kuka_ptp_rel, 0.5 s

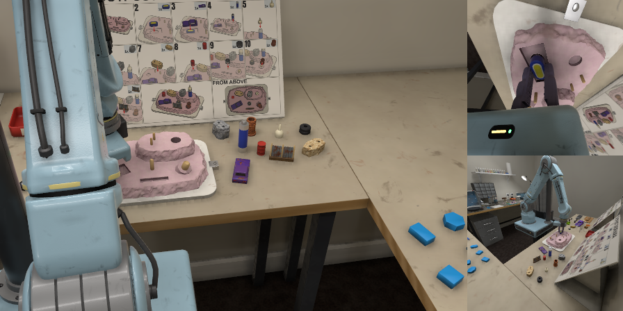R joints -94 33 -3 123 -3 28 56, 52 421 45, 0 0 -100, -41 91 0, 19. Torso joints 506. Camera 134 -321 631, 17 77 -61, 98 -18 4

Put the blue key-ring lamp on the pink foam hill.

PTP_REL {A1 0.11, A2 0.77, A3 0.11, A4 0.00, A5 0.29, A6 -0.79, A7 0.14}
GRIP(33.1)
